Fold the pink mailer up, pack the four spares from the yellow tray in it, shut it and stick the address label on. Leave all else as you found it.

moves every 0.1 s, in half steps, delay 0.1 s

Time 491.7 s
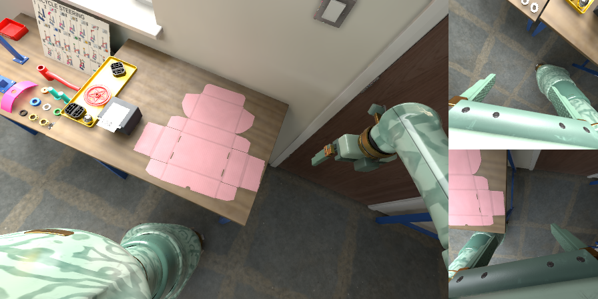C568 R586628294501600500600499494110e573554225 L324647291499600500600501495110e342593220

hold
B499497494
B498489480
B496480462
B494472448
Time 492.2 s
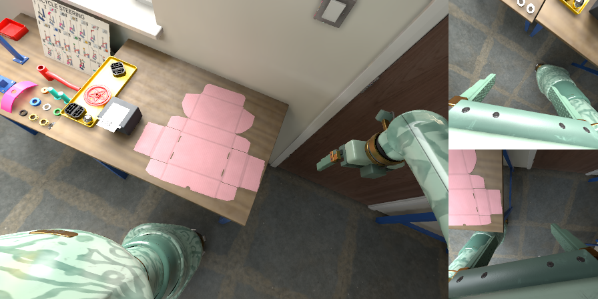C568 R591628287501600500600499491110e575554221 L329647295500600500600500491110e344593222

B493469441
B493470443
B495475453
B497483469
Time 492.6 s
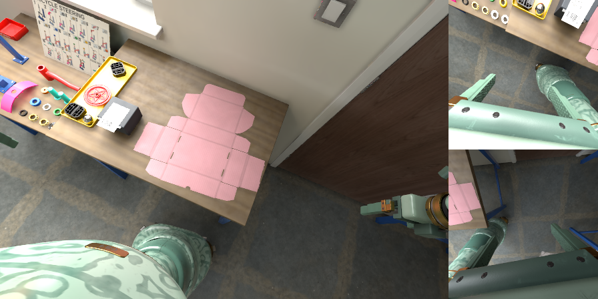C568 R616629257500600500597500474110e587554195 L358646308499600500597501475110e359593234

B498493487
hold
hold
hold
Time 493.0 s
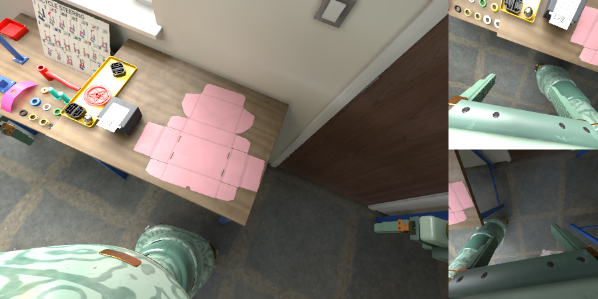C568 R619628249501600500596499470110e590554186 L364647311499600500596501471110e365593238

hold
hold
R500498500 L500498500
hold
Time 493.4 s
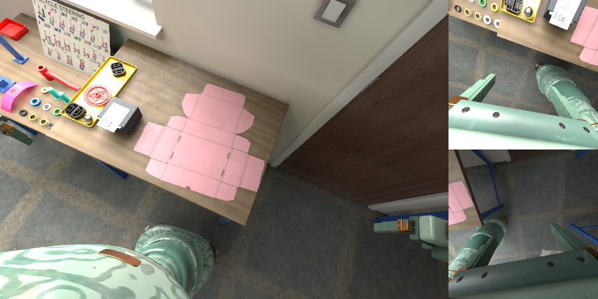C568 R619629249501600500596499470110e590554186 L364647310499600500596501471110e365593238

Re501502498 Le498508499
hold
Re505506496 Le496516500
Re506506494 Le495518502
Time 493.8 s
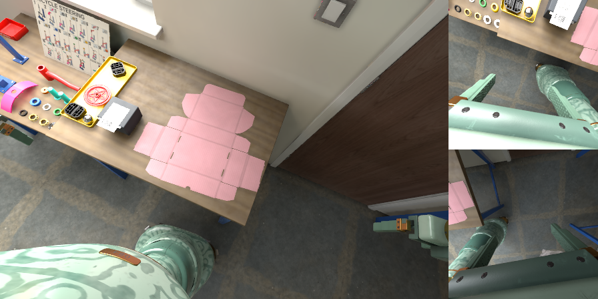C568 R619628250501600500596499471110e590554186 L364646311499600500596501471110e364594238

Re506508494 Le495522502
Re506508494 Le494522503
Re506510494 Le492524502
Re506510494 L500498500e489526503
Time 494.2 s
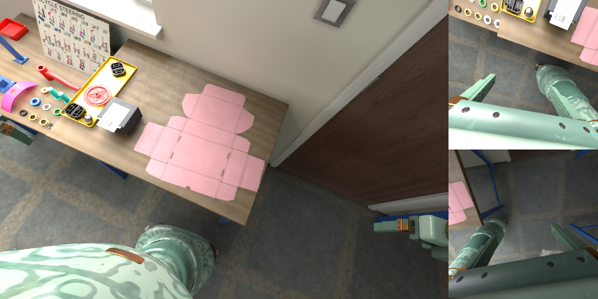C568 R619628250501600500596499470110e591556185 L364647311499600500596501471110e363598238

R501498498e506512494 Le488526505
Re506514494 Le485528506
Re507512495 Le483528506
Re506514497 Le480528507
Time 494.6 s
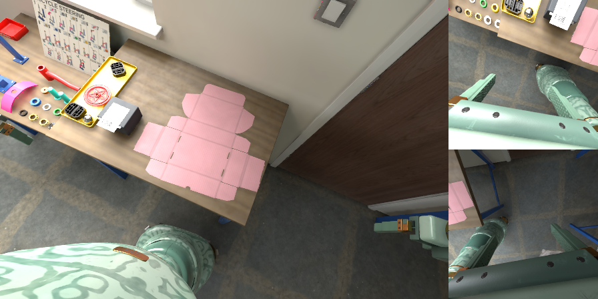C568 R619628249501600500596499470110e593558183 L364646311499600500596501471110e361604239

Re506514497 L498498499e476524507
Re505514496 Le473520508
Re505514496 Le470516509
Re504514497 Le469514510
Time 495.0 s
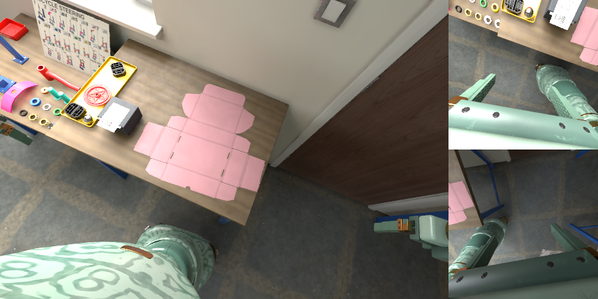C568 R619628249501600500596499471110e594561182 L364646310499600501596501471110e356609240

Re504516497 Le466512511
Re504516497 Le465508510
Re504516497 Le465506510
Re503516499 Le466504511
